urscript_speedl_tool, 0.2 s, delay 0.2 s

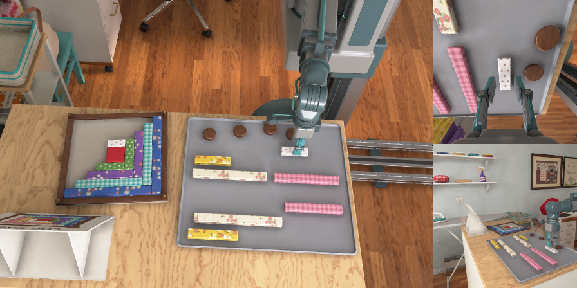R 280 1168 747, 0 100 0, 4 0 100, 37. Camera 1220, 2 84 54, 100 -3 0

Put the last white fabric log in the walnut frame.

speedl(in_tool([0.001, 0.000, 0.032, 0.00, 0.00, 0.00]), a=5)
rq_move(158)
